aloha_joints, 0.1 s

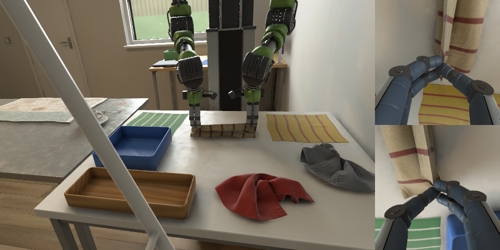R joints -16 3 75 8 -113 14, 399 -118 63, 7 0 -100, 100 5 7, 0, tips 0 -8 146, 12 4 147, -12 5 147. L joints -19 2 76 14 -111 24, 381 92 62, 6 0 -100, -100 -5 -6, 0, tips 0 8 144, 12 -2 145, -12 -2 145. Torso joints 810. Base. Camera 1228 40 451, -88 -21 -42, -19 98 -7
[-0.339, 0.033, 1.328, 0.248, -1.946, 0.413, 0.00, 0.000, 0.008, 0.144, 0.012, -0.002, 0.145, -0.012, -0.002, 0.145, -0.280, 0.059, 1.300, 0.141, -1.968, 0.241, 0.00, 0.000, -0.008, 0.146, 0.012, 0.004, 0.147, -0.012, 0.005, 0.147, 0.810, 0.000, 0.000, 0.000]

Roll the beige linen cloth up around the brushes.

[-0.322, 0.108, 1.192, 0.246, -1.936, 0.389, 0.00, 0.000, -0.014, 0.131, 0.012, 0.016, 0.136, -0.012, 0.014, 0.136, -0.265, 0.139, 1.152, 0.141, -1.956, 0.222, 0.00, 0.000, 0.020, 0.129, 0.012, -0.018, 0.135, -0.012, -0.017, 0.135, 0.810, 0.000, 0.000, 0.000]
